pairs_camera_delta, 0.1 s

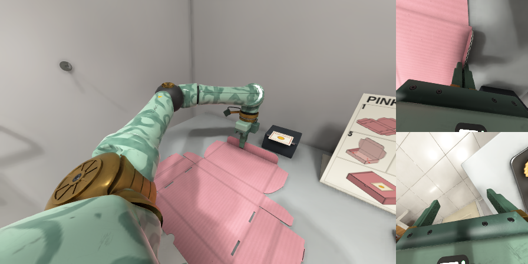R 538 378 -99, 0 86 51, -43 -46 78, 110. L 194 53 577, 1 86 51, 67 -38 63, 2. Base. Head 65 31. Camera 369, 0 -86 -51

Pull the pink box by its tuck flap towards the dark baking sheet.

R: position x=+0 y=+0 z=+0 | L: position x=+16 y=+5 z=-7 rotation rx=+0.0 ry=+0.7 rz=-0.1 grip=+38 | base forward=+0 left=+0 turn_left=+0.0
